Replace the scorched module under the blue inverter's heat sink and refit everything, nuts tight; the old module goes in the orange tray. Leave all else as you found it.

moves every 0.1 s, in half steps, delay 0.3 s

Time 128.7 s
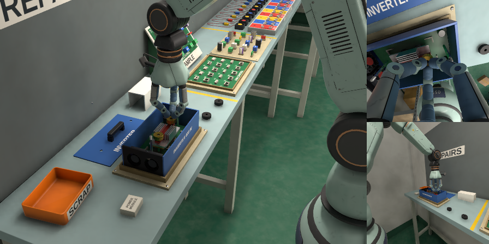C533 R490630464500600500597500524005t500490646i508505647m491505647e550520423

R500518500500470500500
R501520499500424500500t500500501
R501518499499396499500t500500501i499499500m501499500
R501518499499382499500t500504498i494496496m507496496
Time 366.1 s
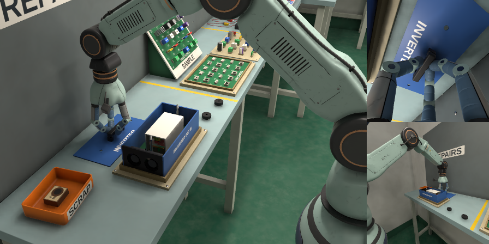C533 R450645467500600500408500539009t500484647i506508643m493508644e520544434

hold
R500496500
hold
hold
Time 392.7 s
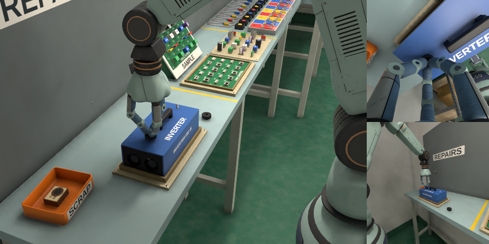C533 R479625437499600500600501494004t500490646i509505646m491504646e551518417

R499494499501472499500t500491501i507503501m492505501
R501496499500442500500t500501499i499500499m501501499
R500498500500414500500t500509497i491496496m510496496
R500498500500394500500t500507499i495498499m507497499
R500500500499384499500t500503498i496499498m504498498
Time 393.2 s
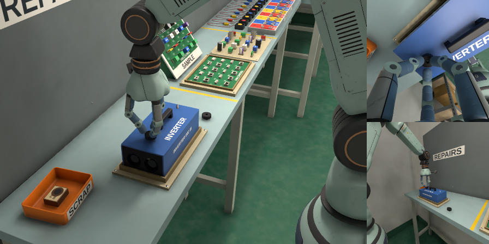C533 R479624437500600500600500503017t500483648i513506648m485508648e551518416

R500500500497382500500t500505498i493496497m506496497
R500500500499382501500t500502499i498499499m502499499
R500500500500380500500t500505498i494497497m506497497
R500500500500382500500
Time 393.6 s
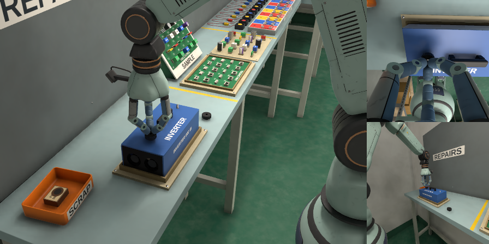C533 R479624437500600500571500570004t500489646i508504646m491505646e551518416

R500502500499382499500t500501500i499499499m502499499
R500500500499382499500
R500500500499382501500
R500500500499382501500i498499499
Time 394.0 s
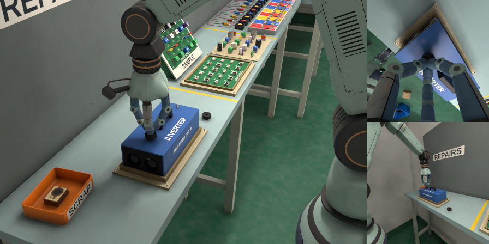C533 R479624437500600500490500600000t500492645i506503645m493504645e551518416

R500500500500382500500t500498501i502502502m497502502
R500500500500384500500t500502499i498499499m501500499
R500500500500384500500t500499501i502501501m499501501
R500500500500382500500
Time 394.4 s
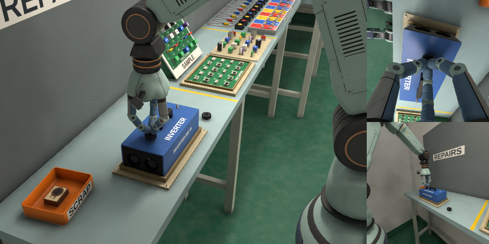C533 R479624437500600500416500555001t500491646i507503645m493504645e551518416

R500500500500380500500t500499501
R500502500499382499500
R500502500499382499500
R499500501500382500500
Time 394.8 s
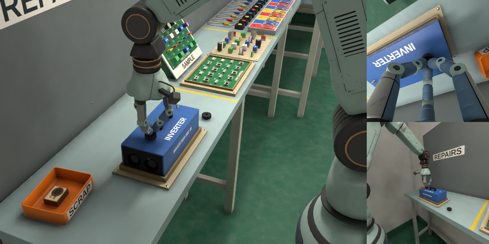C533 R479624437500600500404500470003t500490646i508504646m492505646e551518416

R500500500500382500500
R500500500500382500500
R500500500499382501500
R500500500499384501500
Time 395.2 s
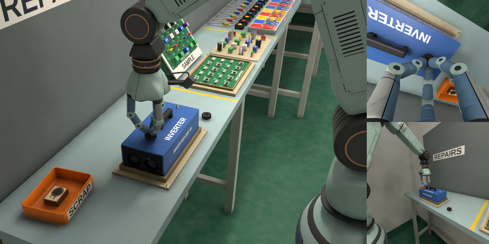C533 R479624437500600500463500407004t500490647i509505646m491505646e551518416

R500502500500386500500
R500508500500402500500
R500514500500428500500
R500516500500486500500
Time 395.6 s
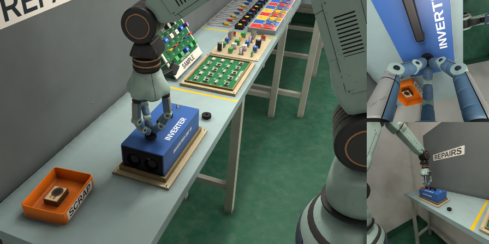C533 R479624437500600500549500413004t500490647i509505646m491505646e551518416

R501520499500544500500
R501520499499588499500m500500501
R501520499499610499500
R501520499500618497500i500501501
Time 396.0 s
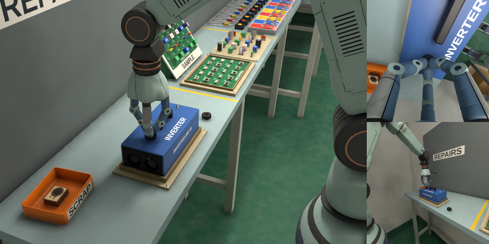C533 R479625438499600500583501445003t500491646i509505646m492505646e550518417

R501522499500620497500t500498501
R501522499499622499500
R501520499499622499500m499499501
R501520499500620497500
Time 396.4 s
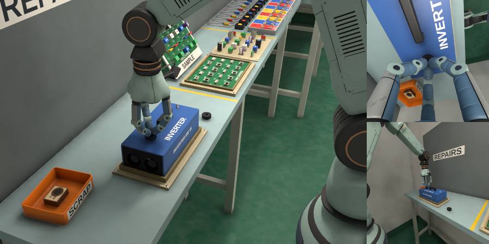C533 R479625437499600500525501403003t500491646i509504646m492505646e551518417

R501520499500622497500t500498502i499502502m498500502
R501520499499620499500
R501522501499620499500
R501522501499622499500
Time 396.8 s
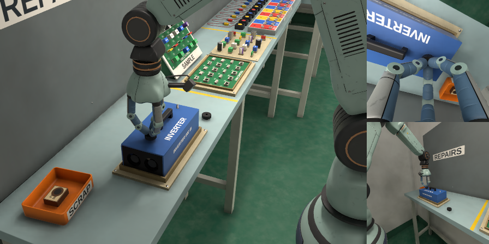C533 R479625437499600500440500420003t500490646i509504646m492505646e550519417

R500522500500622497500i500503501
R501522499501620499500
R503522500501620499500
R503522500499622499500
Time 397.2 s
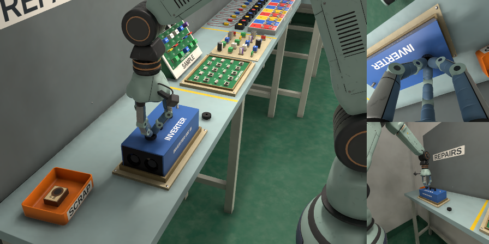C533 R479625437499600500400499496003t500491647i508504647m492505647e550519417

R501522501499622499500t500497501i500503501m497500501
R500522500500620497500
R501522499501622499500i500504501
R503522500501622499500t500497502
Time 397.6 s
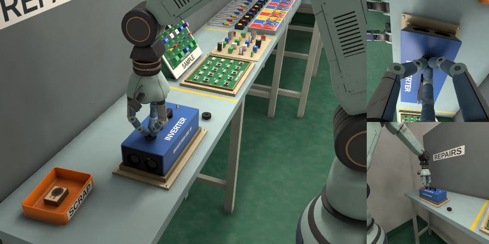C533 R479625437499600500434499575003t500491646i509504647m492505647e550519417

R503522500499622499500i500504502
R503522500499620499500t500496502m497500502
R503522500501620499500
R501522499500620497500t500496502
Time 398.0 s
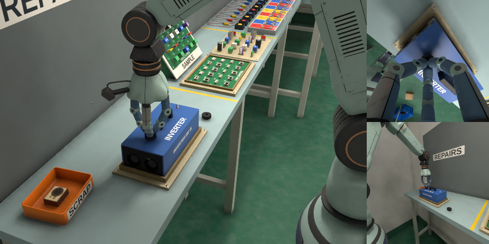C533 R478625437499600500517500599003t500491646i509504646m492505646e550519417

R501522499500618497500i500505502
R501522499500602497500
R501522499500578497500i501505502m496501502
R501522499499546499500t500496502
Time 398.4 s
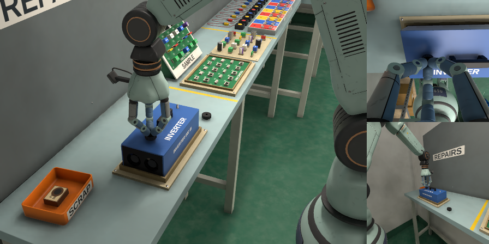C533 R479625437499600500587501549003t500490646i508504646m492505646e550519417

hold
Ri501506502
hold
R501520499t500491502i505508502m492503502
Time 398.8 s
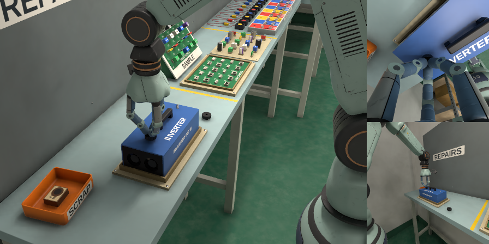C533 R479625437499600500600501495003t500490646i508504646m492505646e550519417

R501508499t500490502i506509502m492504502
R501496499500496497500t500489502m491504502
R500492500500472500500t500491502i506507502m492504502
R500494500500442500500t500505500i499498501m502499501
R500498500500414500500t500508497i495493497m508497497
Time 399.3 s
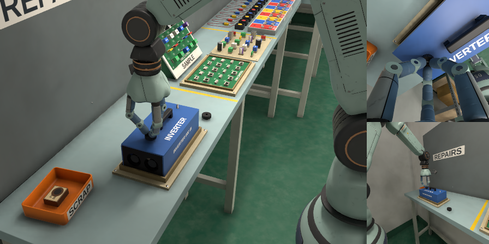C533 R479625437500600500600500494012t500485647i510509647m488506647e551519417

R500500500500394500500t500508499i495493499m507497499
R500500500500384500500t500505498i495494497m507497497
R500500500499382499500t500506497i492494495m509495495
R500500500499382499500t500502500i498498499m503498499
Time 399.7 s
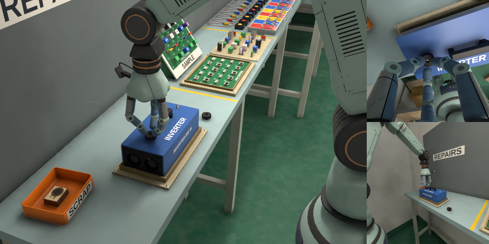C533 R479624437500600500590500543011t500487647i511508647m488506647e551518416

R500500500499382501500t500504498i494497497m506497497
R500500500499382501500t500499501i500501501m500501501
R500500500500382500500t500504498i494497497m506497497
R500502500500382500500t500499501i502501501m498501501
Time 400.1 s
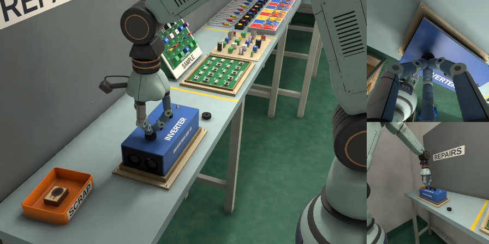C533 R479624437500600500523500597001t500491646i507504645m493504645e551518416

R500502500499382499500i502501501m498501501
R500500500499382499500
R500500500500384500500i501501501
R500500500500382500500
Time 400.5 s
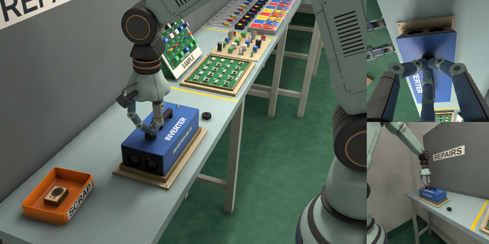C533 R479624437500600500439500579001t500491646i507504646m493504646e551518416

R500500500500380500500
R500500500499382499500
R500500500499384499500
R500500500499382501500
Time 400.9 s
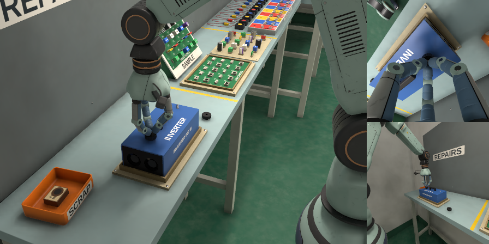C533 R479624437500600500400500503004t500490646i509505647m492505646e551518416

R500500500499382501500
R500500500500382500500
R500500500500380500500
R500500500500382500500
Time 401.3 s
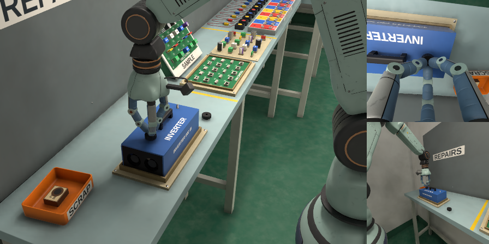C533 R479624437500600500434499425004t500490646i509505647m492505646e551518416

R500500500500382500500
R500500500500382500500
R500502500500384500500
R500508500500402500500
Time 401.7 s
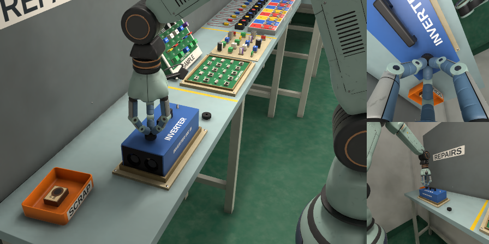C533 R479624437500600500517500401004t500490646i509505647m492505646e551518416

R500514500500428500500
R500518500500486500500
R500520500500544500500
R500522500500588500500
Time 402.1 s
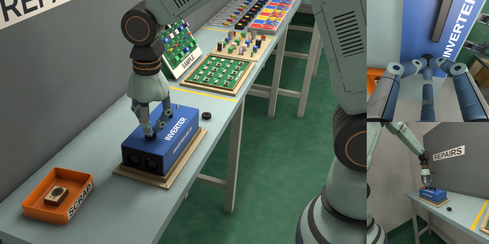C533 R479625437500600500582500442004t500490646i509505647m492505646e551518417

R500522500499612499500
R500520500499618499500i500499500
R500520500499620499500t500504498i494496497m505497497
R500520500501620499500t500508496i489493494m510494494
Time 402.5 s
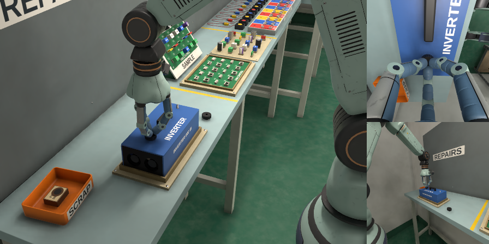C533 R479625437499600501554501416004t500490646i509505646m492505646e550518417

R500520500501620499500t500509495i487492492m512493492
R500518500500622500500
R499518501500620500500t500507497i489494494m510494494
R499518501500622500500
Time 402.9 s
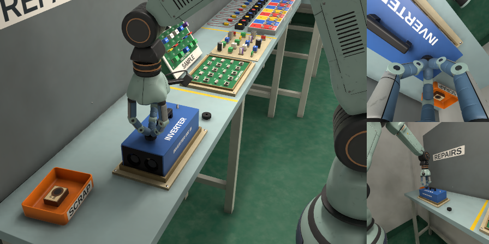C533 R479626437500600501470501405000t500493644i508504645m494504644e550519417

R499516501500622500500
R500516503499622499500
R500516503499622499500
R500516503501620499500
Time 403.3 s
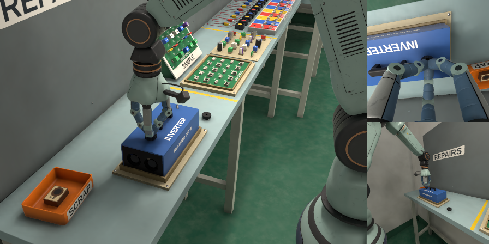C533 R479626437499600500407500463000t500494644i507504644m495504644e550519417

R501516501501620499500
R501516501500622500500
R501516501500622500500
R501516501501622499500
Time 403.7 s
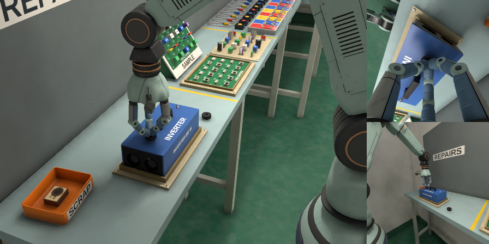C533 R478626437500600500413500549000t500494644i507504644m495505644e550519417

R503516503500620497500
R504516501500620497500
R504516501501622499500
R503518500501622499500
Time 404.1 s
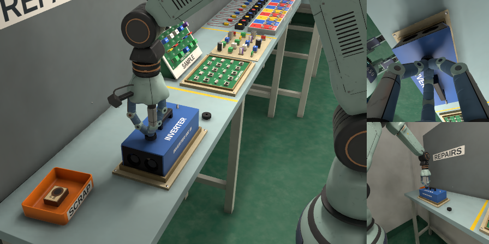C533 R478626437499600500483500599000t500494644i507504644m495505644e550519417

R503518500501620499500
R504516498500620497500
R504516498499618499500
R504516498499602499500
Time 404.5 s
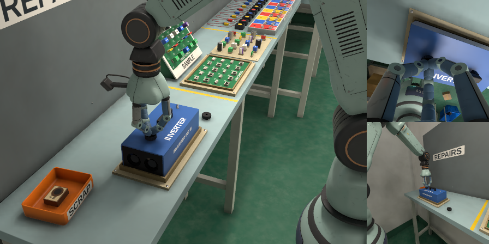C533 R478626437499600500566500575000t500494644i507504644m495505644e550519417

R503516497500578497500
R501516499500546497500
hold
hold
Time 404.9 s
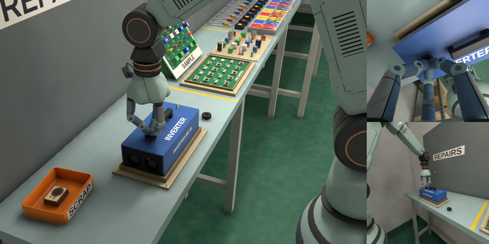C533 R478626438499600500600501507000t500494644i507503644m495505644e550519417

hold
R503504497t500504498i490495495m507494495
R503492497500498497500t500499500i496498499m502497499
R501490499500472500500t500494501i503502501m496501501
R500492500500442500500t500497502i502502502m497501502
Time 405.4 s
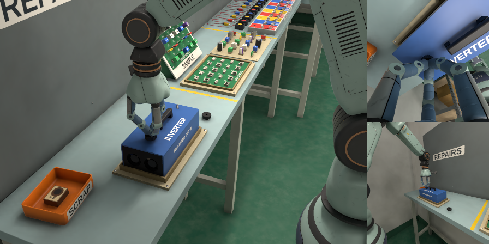C533 R478626438499600500600501494000t500494644i507503644m495505644e550519417

R500498500500414500500t500502500i498499499m502499499
R499500501500394500500t500501501i500501501m499500501
R500500500500384500500t500502499i496498498m504498498
R500500500499382499500t500499501i501501501m499501501
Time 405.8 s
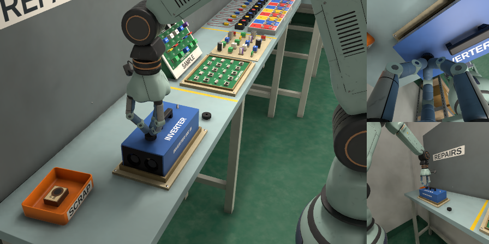C533 R479624437500600500599500516003t500489645i508504645m492505645e551518416

R500500500499380499500m499501501
R500500500499380501500
R500500500499382501500
R500500500500382500500
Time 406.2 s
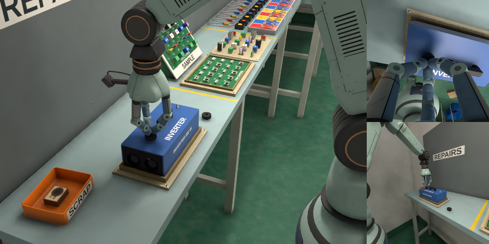C533 R479624437500600500554500584001t500491646i507504646m493504645e551518416

R500500500499382499500
R500500500499384499500
R500500500500384500500
R500500500500382500500
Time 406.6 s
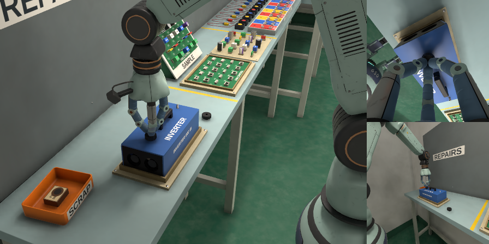C533 R479624437500600500468500595004t500490647i509505646m492505646e551518416

R500500500500380500500
R500500500500382500500
R500500500499384499500
R500500500499382499500
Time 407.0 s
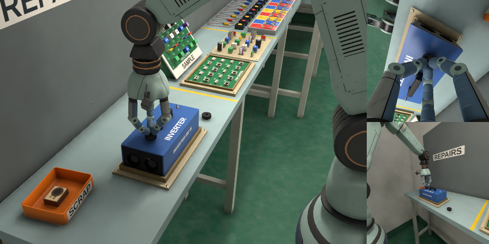C533 R479624437500600500406500535004t500490647i509505646m492505646e551518416

R500500500499382501500
R500500500499382501500
R500500500500382500500
R500502500500382500500
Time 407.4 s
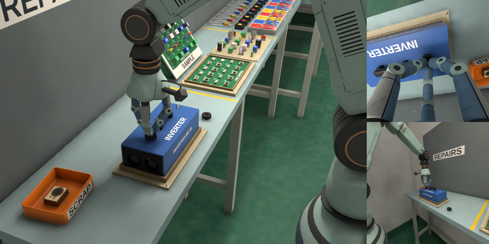C533 R479624437500600500414500450004t500490647i509505646m492505646e551518416

R500500500500382500500
R500500500500382500500
R500500500500382500500
R500502500500384500500
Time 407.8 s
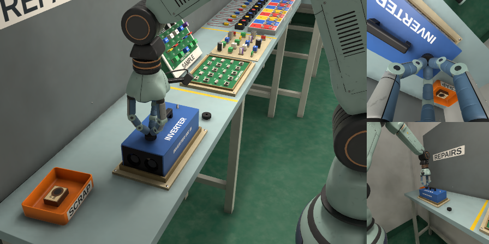C533 R479624437500600500484500401004t500490647i509505646m492505646e551518416

R500508500500402500500
R500514500500428500500
R500516500500484500500
R500520500500540500500
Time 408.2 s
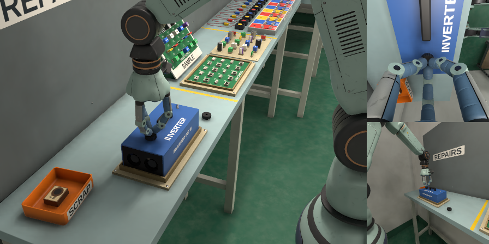C533 R479624437500600500566500425004t500490647i509505646m492505646e551518416

R500522500499578499500
R501522499499600499500t500498501m499500501
R501522499500608497500
R501520499500610497500i500500501m498499501
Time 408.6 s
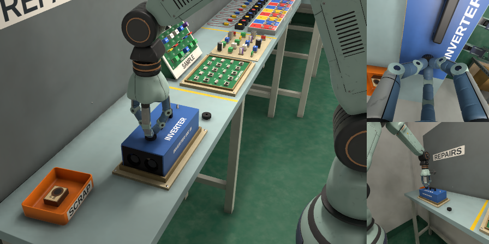C533 R479625437499600501578501437003t500491646i509505646m492505646e550519417

R500520500499610499500t500498501
R500520500500610500500t500497501
R500520500501610499500t500497502m498500502
R501520501500610497500i500500502
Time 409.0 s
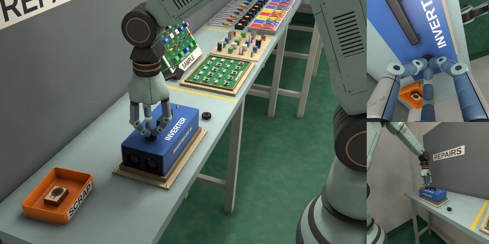C533 R479625437500600500513500401003t500491646i509505646m492505646e550519417

R501520501499610499500t500501500i497499499m502498499
R501522501499610499500t500506497i492496495m508495495
R501522501500610500500t500507496i490495494m509494494
R501520499500608500500t500505498i493496496m507495496
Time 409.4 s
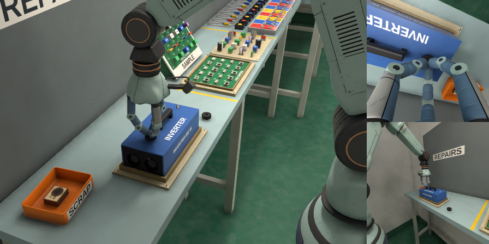C533 R478625437500600501437500422003t500491646i509505646m492505646e550519417

R500518497499592499500t500507497i490494494m509494494
R499518499499570499500t500508497i489494494m510493494
R499518499500542500500
R499518499500516500500m511493494
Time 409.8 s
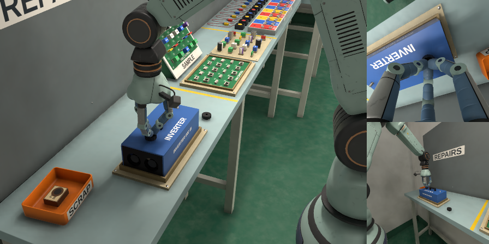C533 R479626438499600500400499491000t500493644i507504644m494504644e550519417

hold
Rm510493494
R499516499t500507497i490494494
R499504499t500504498i493496496m506496496
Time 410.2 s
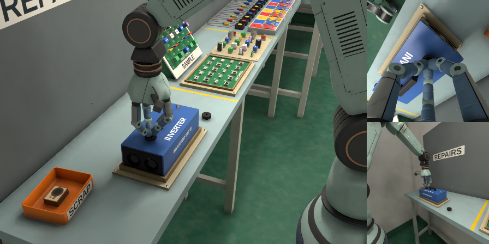C533 R479626437500600500403499523000t500494644i506504645m495504645e550519417

R499494499500498500500t500496501i502501500m497501500
R499490499500476500500t500481502i516509502m483509502
R500492500500448500500t500481502i517510502m483509502
R500496500500420500500t500485501
R500496500500402500500
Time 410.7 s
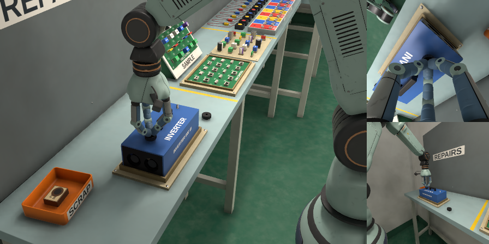C533 R479625437500600500403500522000t500492645i507504645m494504645e550519417

R500498500500394500500m497502500
R500502500500392500500
R500502500499390499500
R500498500499392499500
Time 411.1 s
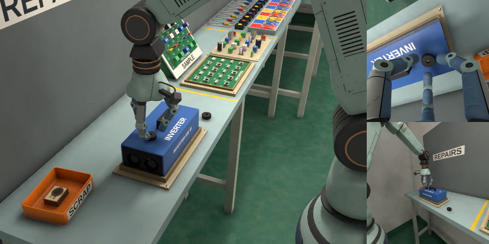C533 R479624437500600500405500468036t500474647i523513647m478513647e551518416

R500500500500392500500
R500502500499394501500
R500500500499392501500
R500498500500396500500
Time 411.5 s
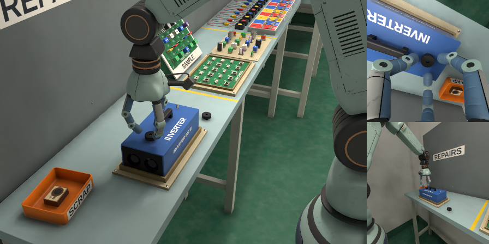C533 R479624437500600500459500409038t500473647i524514647m477514647e551518416

R500500500500410500500
R500504500500432500500
R500510500500460500500
R500516500
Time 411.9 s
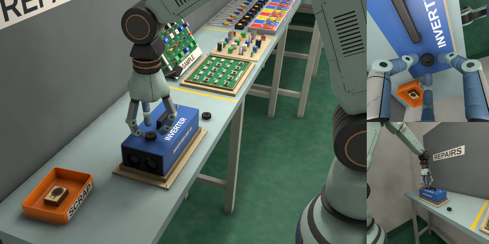C533 R479624437500600500536500407038t500473647i524514647m477514647e551518416

R500520500
R500518500t500505500i495497500m505497500
R500510500
Rt500505500i495497500
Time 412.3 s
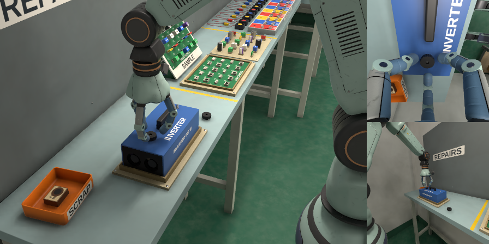C533 R479626437500600500565500424038t500473647i524514647m477514647e550519417

Rt500505500i495497500m505497500
Rt500501499i498499499m502499499
Rt500507497i491495496m509495496
Rt500515492i482490489m518489489
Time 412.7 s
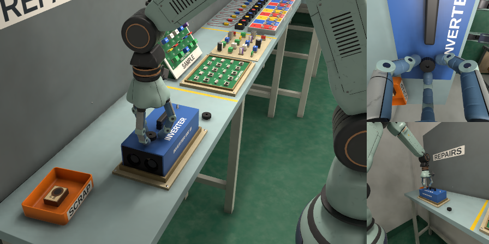C533 R479628437500600500564500424029t500478647i520511647m481511647e549519417

Rt500521489i475485483m526485483
R500500500i476486484m525486484
hold
hold
